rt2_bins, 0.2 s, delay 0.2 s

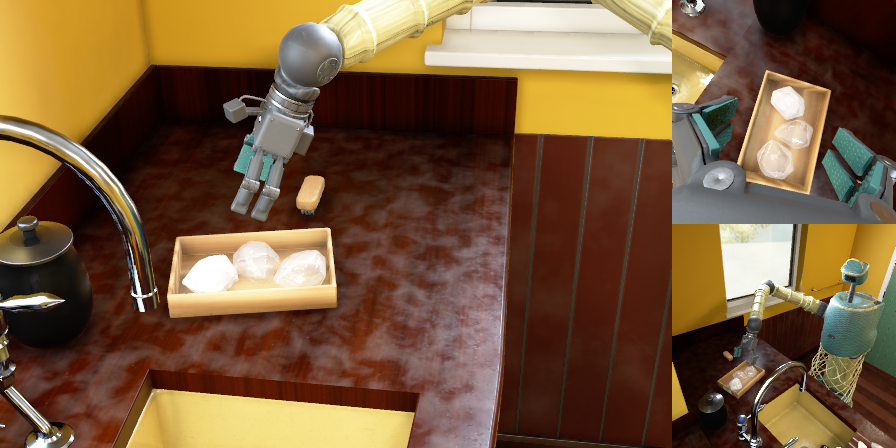R 932 -129 169, 42 11 -90, 23 -97 -1, 112. Camera 565 1068 857, 17 -84 -51, -98 -17 -3

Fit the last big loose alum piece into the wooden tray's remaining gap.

0 128 128 128 128 128 128 0
